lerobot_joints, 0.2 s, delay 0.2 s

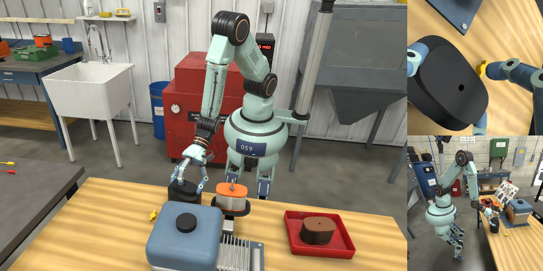R joints 25 34 133 -18 -45 66, 485 -188 120, 76 -15 -63, 15 -91 39, 79, tips 0 -61 146, 19 10 142, -49 36 146. Torso joints 287. Base. Camera 1132 89 740, -82 -26 -51, -30 95 1
{"j1.pos": 25.0, "j2.pos": 33.5, "j3.pos": 133.0, "j4.pos": -18.0, "j5.pos": -45.0, "j6.pos": 66.1, "grip.pos": 56, "thumb_x.pos": 0.0, "thumb_y.pos": -60.5, "thumb_z.pos": 146.4, "index_x.pos": 18.6, "index_y.pos": 10.3, "index_z.pos": 141.9, "middle_x.pos": -48.9, "middle_y.pos": 36.2, "middle_z.pos": 146.3, "t1.pos": 287.4, "forward.pos": 0.0, "left.pos": 0.0, "turn_left.pos": 0.0}

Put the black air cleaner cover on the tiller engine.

{"j1.pos": 25.0, "j2.pos": 32.9, "j3.pos": 133.2, "j4.pos": -18.2, "j5.pos": -44.5, "j6.pos": 66.3, "grip.pos": 45, "thumb_x.pos": 0.0, "thumb_y.pos": -42.0, "thumb_z.pos": 145.8, "index_x.pos": 18.5, "index_y.pos": 10.2, "index_z.pos": 142.0, "middle_x.pos": -32.3, "middle_y.pos": 10.8, "middle_z.pos": 144.3, "t1.pos": 287.4, "forward.pos": 0.1, "left.pos": 0.0, "turn_left.pos": 0.0}
